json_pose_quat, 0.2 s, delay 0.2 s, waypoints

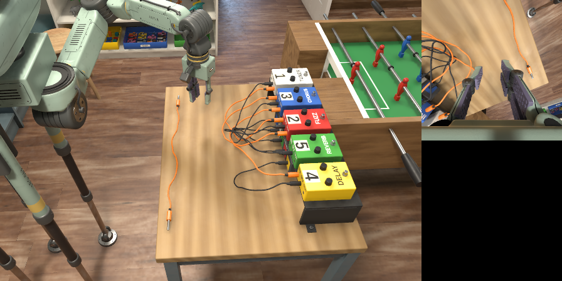R 618 104 138, 3 4 -100, -82 57 -1, 36. Base. Camera 583 -745 843, 5 68 -73, 100 -8 0
{"arm": {"position": [0.618, 0.104, 0.138], "rotation": [0.024, -0.466, 0.884, 0.008], "gripper": 0.036}, "base": [0.000, 0.000, 0.000]}

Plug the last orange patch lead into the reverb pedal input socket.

{"arm": {"position": [0.582, 0.158, 0.134], "rotation": [0.019, -0.549, 0.836, 0.012]}}
